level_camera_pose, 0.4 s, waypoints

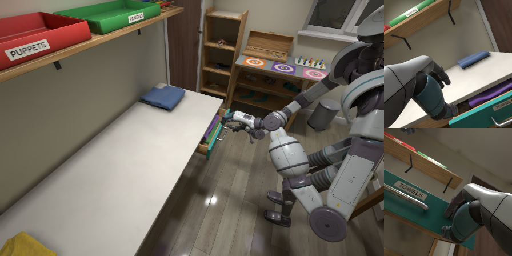R 327 942 1078, -92 25 30, -22 -97 12, 25, tips 21 35 153, 30 81 155, 6 80 154. L 249 705 786, -40 86 31, 79 50 -36, 56, tips 21 -20 153, 30 -96 155, 6 -97 155. Base. Camera 1649, 3 68 73, 100 -4 0
R582735519408525530478403512025t500500500i500500500m500500500 L562676447460586531579550464056t500500500i500500500m500500500 B500500500

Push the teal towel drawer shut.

R572735524408525530477403512027m500504502 Lt500501500
